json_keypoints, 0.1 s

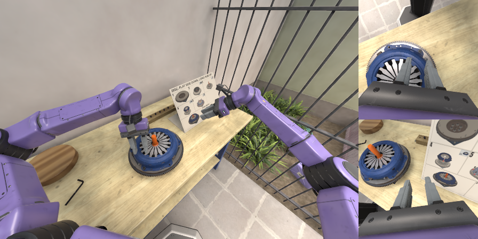R 615 -21 1029, 5 77 -64, 100 -6 0, 32. L 368 217 1015, -32 -15 -94, -33 94 -4, 32. Base. Camera 132 16 1426, 72 14 -68, 19 -98 0
{"right": {"points": [609.5, -112.9, 1105.9, 589.0, -19.6, 1028.8, 641.3, -22.6, 1029.0]}, "left": {"points": [405.7, 235.3, 1127.5, 359.3, 241.8, 1013.9, 376.3, 192.7, 1016.1]}, "base": [0.0, 0.0, 0.000]}

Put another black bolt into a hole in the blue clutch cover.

{"right": {"points": [609.7, -113.2, 1105.6, 589.2, -19.9, 1028.5, 641.4, -22.9, 1028.7]}, "left": {"points": [448.3, 259.6, 1145.7, 399.7, 252.2, 1033.2, 426.9, 208.0, 1036.3]}, "base": [0.2, 0.0, 0.000]}
